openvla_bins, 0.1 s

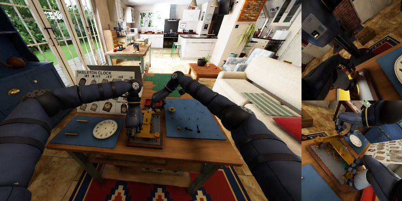R 47 56 630, 0 80 60, -98 13 -17, 20, tips 15 30 124, 24 64 125, 6 65 126, -10 42 56, -22 41 51. L -92 155 502, -1 80 60, -3 -60 80, 21, tips 15 -28 124, 24 -64 125, 7 -64 125, -10 -40 66, -21 -39 59. Base. Camera 513, 0 -80 -60

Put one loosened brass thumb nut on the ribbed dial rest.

128 128 127 129 147 143 69 128 127 128 128 128 128 128 129 128 128 128 128 128 128 128 128 128 128 128 111 113 52 128 131 128 128 125 128 128 125 128 128 128 128 128 128 128 128 128 128
